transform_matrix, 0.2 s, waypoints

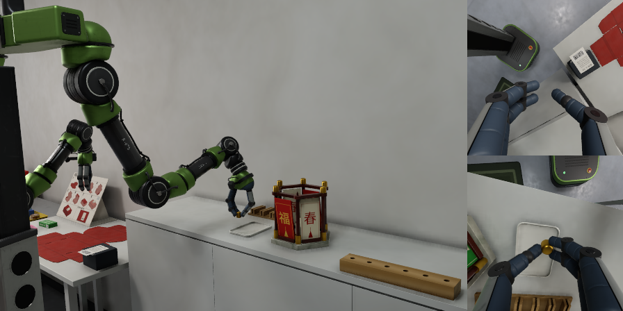R 539 -452 81, -2 10 -99, 1 100 10, 9, tips 0 -13 145, 12 14 146, -12 12 146. L 437 178 160, -9 -2 -100, 87 49 -9, 19, tips 0 19 145, 12 -18 147, -12 -18 146. Base. Camera -868 -1120 509, 89 43 -14, 43 -90 -3
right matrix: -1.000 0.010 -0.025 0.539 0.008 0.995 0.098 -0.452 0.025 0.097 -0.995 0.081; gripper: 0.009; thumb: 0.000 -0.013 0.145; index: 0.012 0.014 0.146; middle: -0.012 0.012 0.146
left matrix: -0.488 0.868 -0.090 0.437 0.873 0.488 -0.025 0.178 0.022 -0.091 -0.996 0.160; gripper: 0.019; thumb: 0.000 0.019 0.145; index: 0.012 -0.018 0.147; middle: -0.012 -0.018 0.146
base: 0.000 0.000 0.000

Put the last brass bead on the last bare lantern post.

right matrix: -0.993 0.094 -0.069 0.472 0.085 0.989 0.119 -0.546 0.079 0.113 -0.990 0.204; gripper: 0.000; thumb: 0.000 -0.002 0.140; index: 0.012 0.003 0.142; middle: -0.012 0.003 0.142
left matrix: -0.488 0.868 -0.088 0.437 0.873 0.488 -0.021 0.177 0.025 -0.087 -0.996 0.160; index: 0.012 -0.018 0.146
